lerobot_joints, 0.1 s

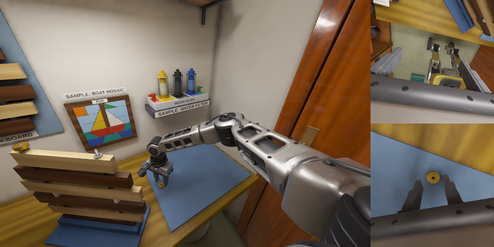R joints 81 26 -110 70 90 -64 -76, 516 -165 49, 0 0 -100, 85 53 0, 40. L joints 128 55 -89 113 -56 109 -116, 330 219 446, 0 0 -100, 0 -100 0, 110. Torso joints 478. Base. Head -32 29. Camera 117 -48 579, 74 -47 -48, -53 -85 0
{"right_j1.pos": 80.9, "right_j2.pos": 26.3, "right_j3.pos": -110.4, "right_j4.pos": 70.5, "right_j5.pos": 90.4, "right_j6.pos": -64.3, "right_j7.pos": -76.3, "right_grip.pos": 36, "left_j1.pos": 127.9, "left_j2.pos": 54.6, "left_j3.pos": -89.3, "left_j4.pos": 112.7, "left_j5.pos": -56.1, "left_j6.pos": 109.4, "left_j7.pos": -115.7, "left_grip.pos": 100, "t1.pos": 478.3, "forward.pos": 0.0, "left.pos": 0.0, "turn_left.pos": 0.0, "pan.pos": -32.1, "tilt.pos": 28.7}

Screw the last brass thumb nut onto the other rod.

{"right_j1.pos": 80.0, "right_j2.pos": 25.6, "right_j3.pos": -110.3, "right_j4.pos": 68.9, "right_j5.pos": 90.2, "right_j6.pos": -63.8, "right_j7.pos": -76.9, "right_grip.pos": 36, "left_j1.pos": 127.9, "left_j2.pos": 54.5, "left_j3.pos": -89.3, "left_j4.pos": 112.7, "left_j5.pos": -56.2, "left_j6.pos": 109.4, "left_j7.pos": -115.7, "left_grip.pos": 100, "t1.pos": 478.3, "forward.pos": 0.0, "left.pos": 0.0, "turn_left.pos": 0.0, "pan.pos": -32.1, "tilt.pos": 28.7}
